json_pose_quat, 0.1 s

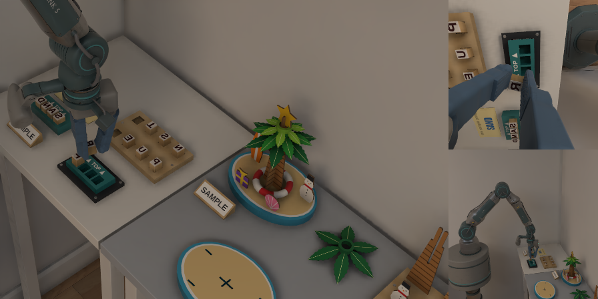R 515 -34 891, 1 0 -100, -93 37 -1, 18. Camera -76 -844 1928, 54 44 -71, 69 -72 9
{"arm": {"position": [0.515, -0.034, 0.891], "rotation": [0.003, -0.559, 0.829, -0.002], "gripper": 0.018}}

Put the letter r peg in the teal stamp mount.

{"arm": {"position": [0.503, -0.039, 0.886], "rotation": [0.001, -0.673, 0.740, -0.002], "gripper": 0.000}}
